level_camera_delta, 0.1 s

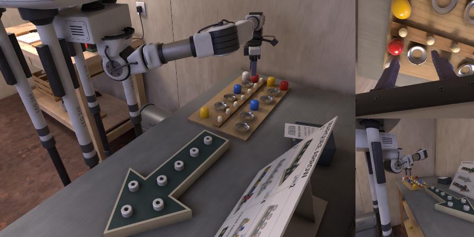R 315 506 1109, 4 100 0, -16 0 -99, 64. Base. Camera 597, -4 56 83, 100 7 0

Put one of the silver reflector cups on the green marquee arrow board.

R500504500500500500500
